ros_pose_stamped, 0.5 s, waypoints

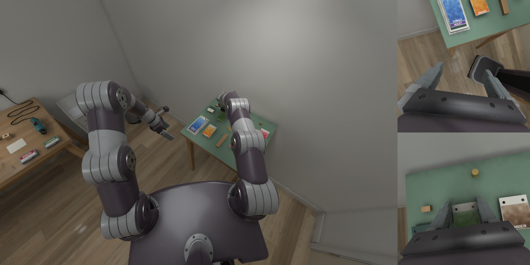R 690 -318 28, 38 -37 -85, -70 -72 0, 57. L 481 108 112, 2 -43 -90, -96 -26 10, 94. Base. Camera 15 -10 761, 56 -7 -83, -13 -99 0
right_pose: {position: {x: 0.6896, y: -0.3177, z: 0.0278}, orientation: {x: 0.890, y: -0.362, z: 0.254, w: 0.106}}
right_gripper: {position: 0.0568}
left_pose: {position: {x: 0.4809, y: 0.1077, z: 0.1120}, orientation: {x: 0.781, y: -0.584, z: 0.143, w: 0.171}}
left_gripper: {position: 0.0940}
base: {forward: 0.0000, left: 0.0000, turn_left: 0.000}

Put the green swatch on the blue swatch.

right_pose: {position: {x: 0.6834, y: -0.2951, z: 0.0702}, orientation: {x: 0.891, y: -0.362, z: 0.254, w: 0.106}}
right_gripper: {position: 0.0469}
left_pose: {position: {x: 0.4809, y: 0.1075, z: 0.1120}, orientation: {x: 0.781, y: -0.584, z: 0.142, w: 0.171}}
base: {forward: -0.0001, left: 0.0002, turn_left: 0.000}
